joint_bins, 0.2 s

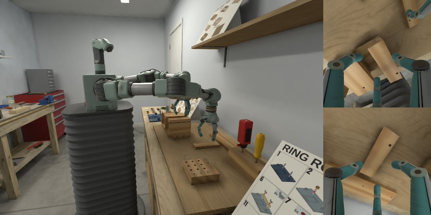R joints 96 40 -113 64 -103 90 95, 604 -361 87, 0 1 -100, 18 98 1, 76, tips 0 -46 146, 40 23 146, -40 23 146. L joints 101 -16 -101 46 -101 103 -70, 534 -161 183, -4 -6 -100, -15 -99 7, 77, tips 0 47 147, 40 -23 147, -40 -23 146. Torso joints 404. Base. Camera 32 -1079 462, 34 91 -22, 94 -35 -1

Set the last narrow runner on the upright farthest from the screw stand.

120 127 129 125 128 121 129 136 128 128 128 128 128 128 128 128 128 128 128 128 128 128 128 128 138 128 128 128 128 128 128 128 128 128 128 128 128 128
